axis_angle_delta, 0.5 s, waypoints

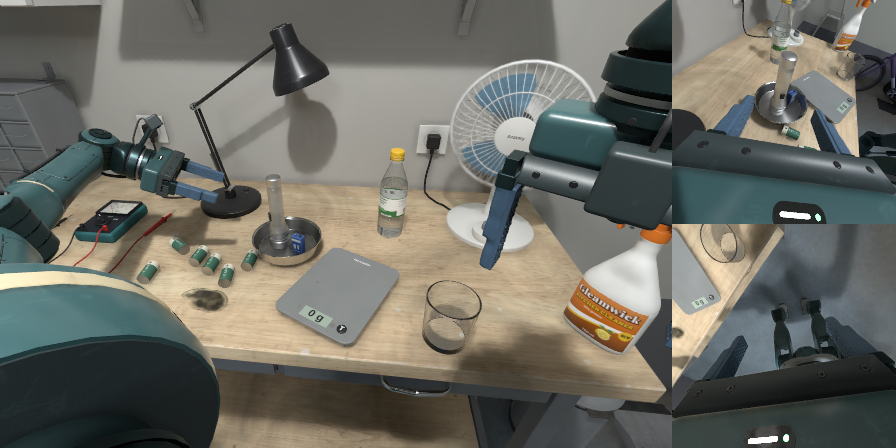R 350 43 319, 0 0 -100, 0 -100 0, 110. L 406 649 175, 68 -60 -42, -66 -75 -1, 80. Camera 97 58 495, 63 54 -55, 65 -76 0

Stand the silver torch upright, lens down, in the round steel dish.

done
